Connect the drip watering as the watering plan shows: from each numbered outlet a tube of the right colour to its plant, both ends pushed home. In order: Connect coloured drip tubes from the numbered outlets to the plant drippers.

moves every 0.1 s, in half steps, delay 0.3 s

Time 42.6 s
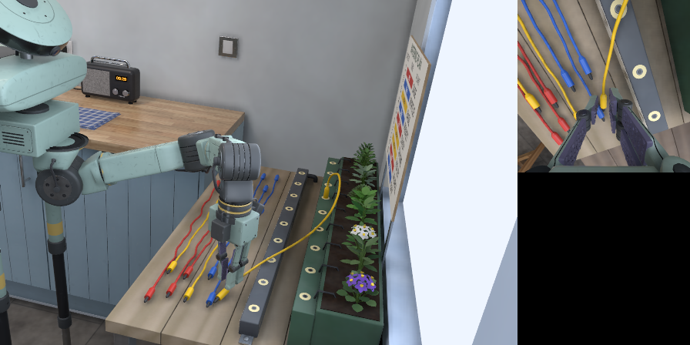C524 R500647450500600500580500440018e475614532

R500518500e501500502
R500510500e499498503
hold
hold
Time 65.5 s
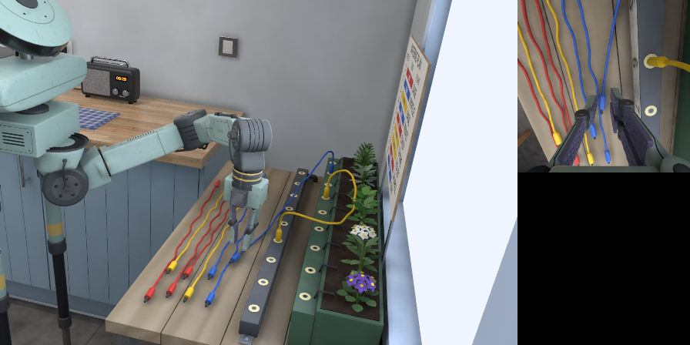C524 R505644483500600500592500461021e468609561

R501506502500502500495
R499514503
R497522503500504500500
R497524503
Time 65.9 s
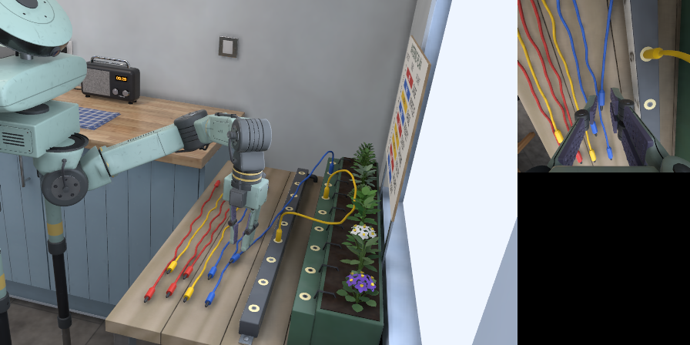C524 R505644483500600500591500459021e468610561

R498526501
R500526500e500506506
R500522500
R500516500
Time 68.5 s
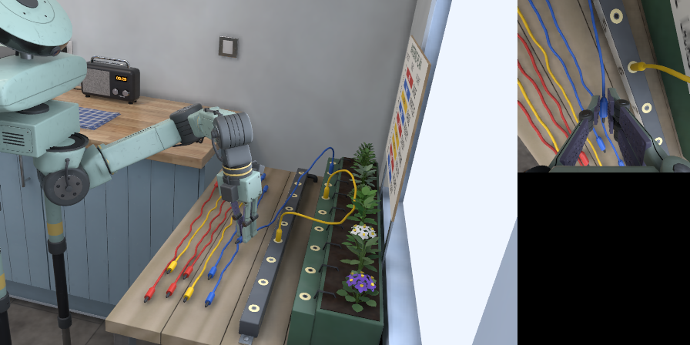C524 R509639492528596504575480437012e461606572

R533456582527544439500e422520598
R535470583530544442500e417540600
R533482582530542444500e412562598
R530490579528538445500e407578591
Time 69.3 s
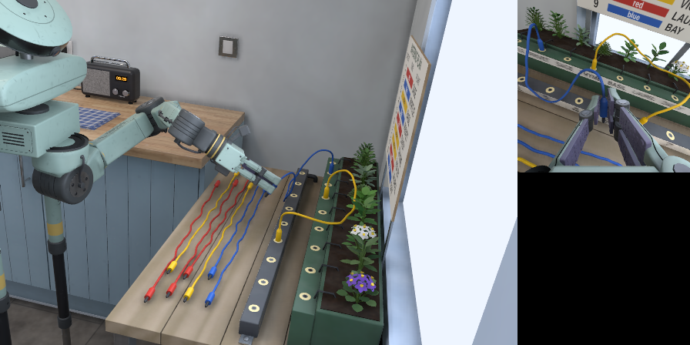C524 R522625526591540491498483402012e427621610

R547528527513516475500
R544538513508508485500
R534540502
R520532496500500500500
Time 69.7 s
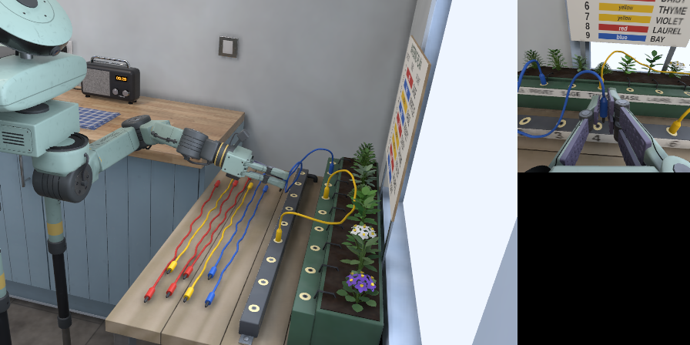C524 R530628535596518480480498402012e417638616

R506522498
R500512500
R500506500
hold
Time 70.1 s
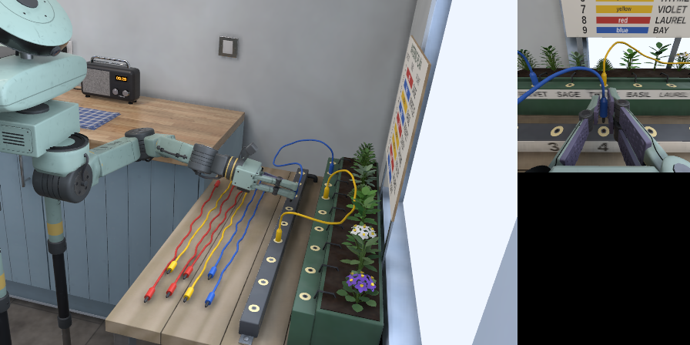C524 R535635535597516479479500402012e419645615

R500502500
hold
hold
hold
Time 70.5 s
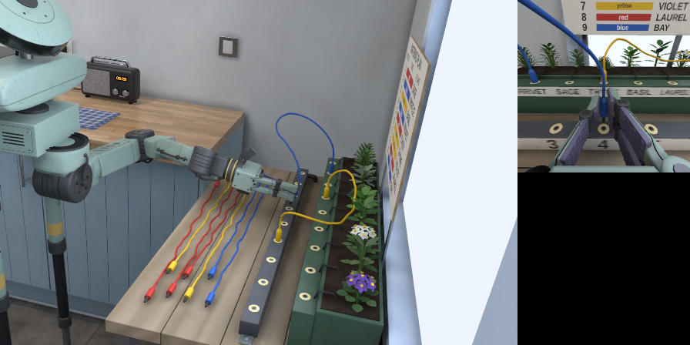C524 R535636535597516480479500402012e419645615

hold
hold
hold
hold
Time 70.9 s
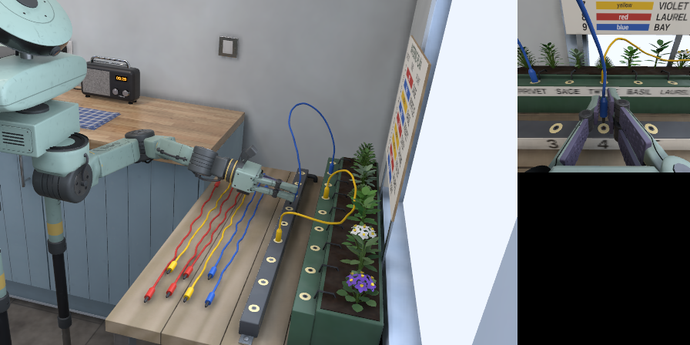C524 R535636535597516480479500402012e419646615

hold
hold
hold
hold
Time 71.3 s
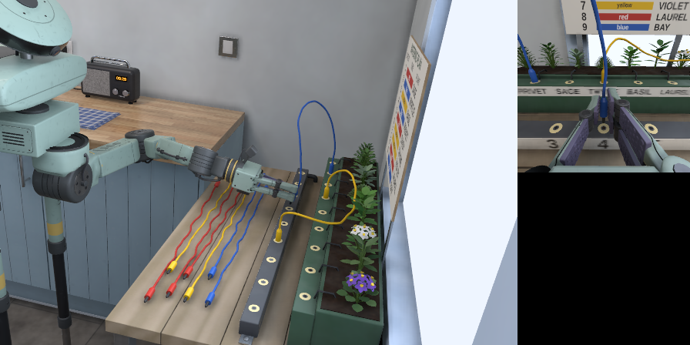C524 R535636535597516480479500402012e419645615

hold
R500508500
R498516501
R498518501
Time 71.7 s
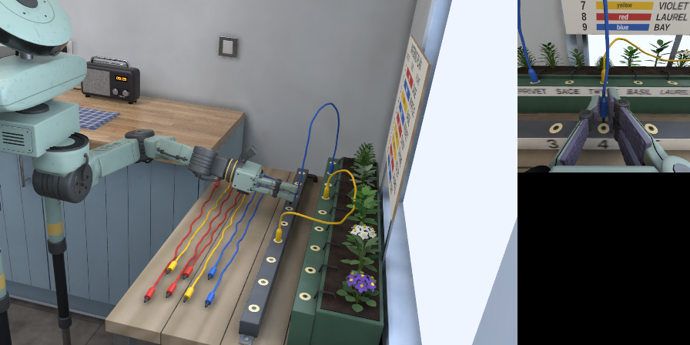C524 R535636535597516480479500402012e419645615

R498514501
R496514501
R492514501
R492516502
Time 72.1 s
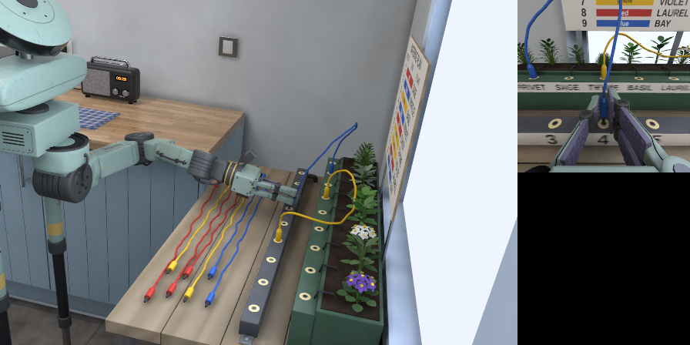C524 R535639535597516479479500402012e419648615

R492522502
R494526502499500504500
R496532501499500503500
R496524501500500500500
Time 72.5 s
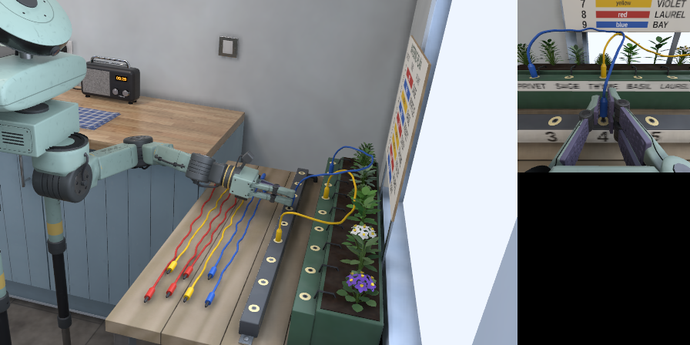C524 R533639535597513479479500402012e417652615

R499524503
R501520502
hold
R503520501499498504500
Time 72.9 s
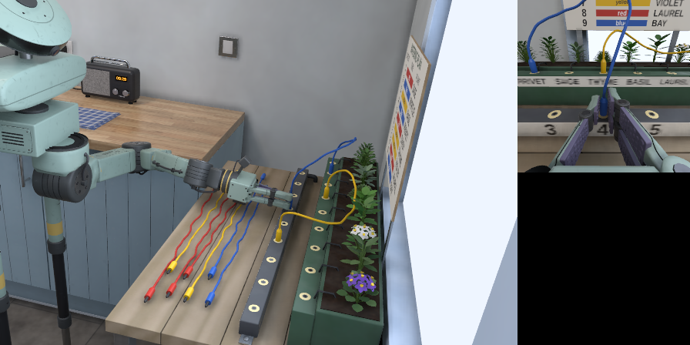C524 R533643535597511479479500402012e416656615

R503518501
R503510501
R502502499
R500500500
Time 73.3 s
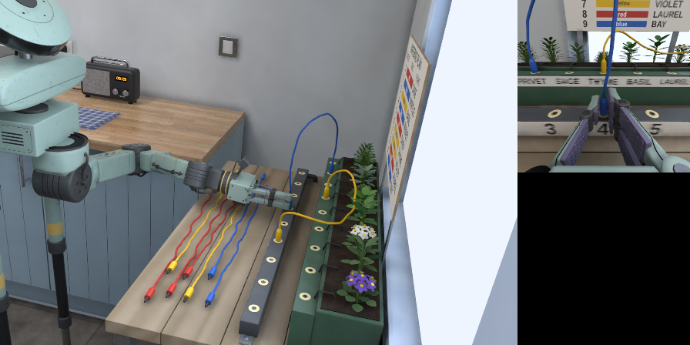C524 R533643535597509479479500402012e416658615

R500500500
hold
hold
hold
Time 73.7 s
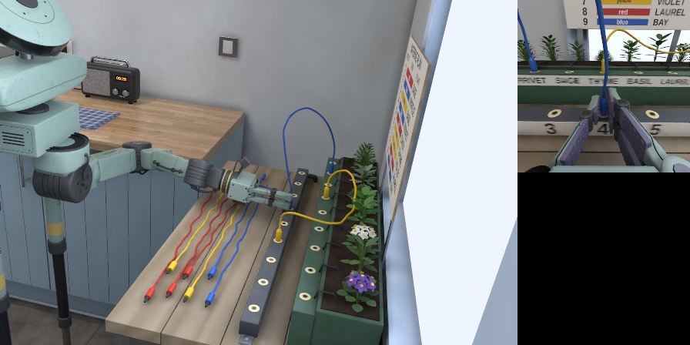C524 R533643535597512480479500402012e416655615

hold
hold
hold
hold
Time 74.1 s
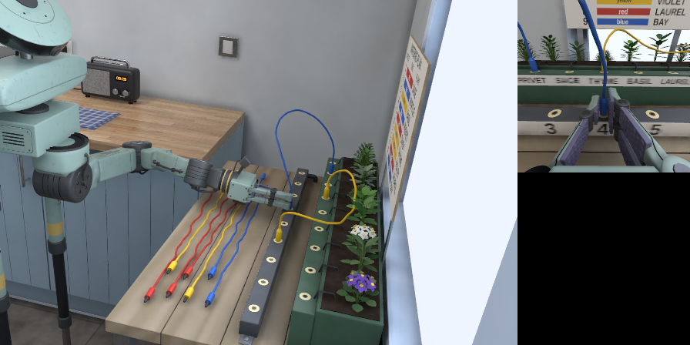C524 R533643535597512480479500402012e416655615

R500500500500500500510
R500500500500500500509
hold
hold
hold
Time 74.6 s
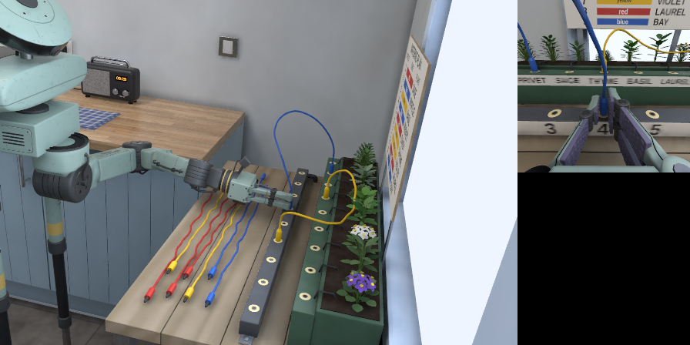C524 R533642535597512480479500402013e416655615

R489496504
R475490506502502499500
R464476512506508486500
R461458517510518465500
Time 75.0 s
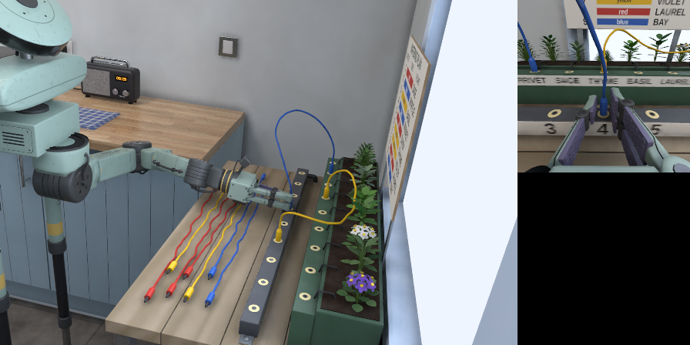C524 R533642535597512480479500402021e416655615

R471446522514528451500
R483438524521534447500
R491446526528536451500
R496460527532538456500
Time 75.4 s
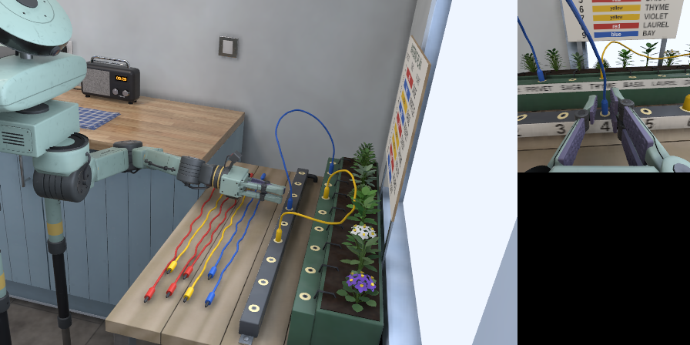C524 R525636538596497471472509405021e402661617

R497478530535540466500
R496494533537542478500
R495504535546546492500
R495508537556548505500e527338504
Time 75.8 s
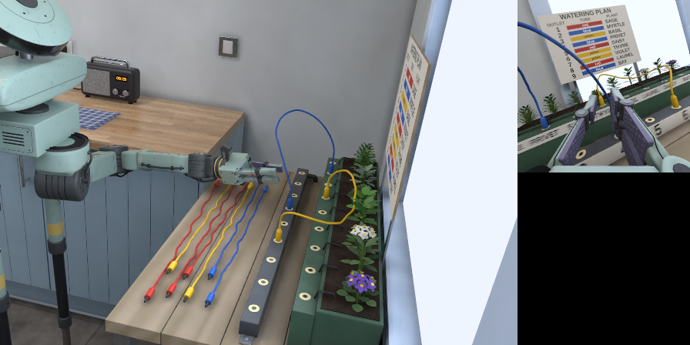C524 R523625544579476444455540420021e396658619

R495506537567546518500e544328488
R496506539574544529500
R496510541579540538500
R494514540581536541500e597388437
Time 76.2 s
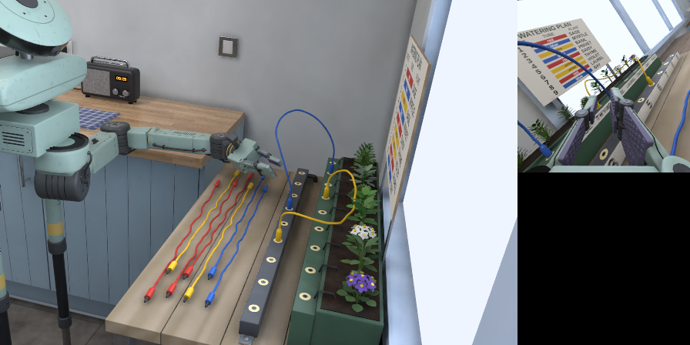C524 R522627551555500416436564458021e401630619

R496516539577526543500e599440443
R498524539571516538500e590466448
R499530536564508534500e571478454
R500534534560500529500e558492465
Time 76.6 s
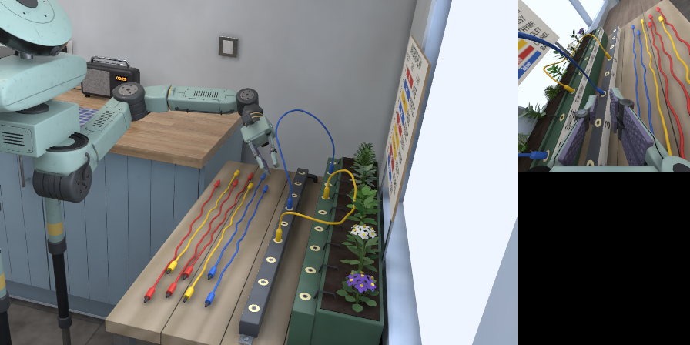C524 R520629560522558422415551514021e420606608

R501538529557490521500e538494475
R502540527557484515500e524486477
R504534520557480509500e517484480
R504530511558478503500e513482481
